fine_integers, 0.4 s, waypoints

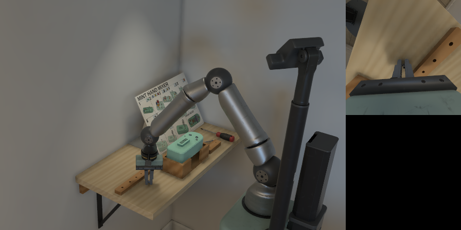R 509 113 13, 0 0 -100, 78 62 0, 8. Base. Camera -376 1331 1080, 48 -75 -44, -83 -55 4
50899,11282,1346,13662,28271,3,776,0,0,0

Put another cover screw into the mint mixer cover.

50901,8568,9046,15280,27365,2078,0,-1,-15,0
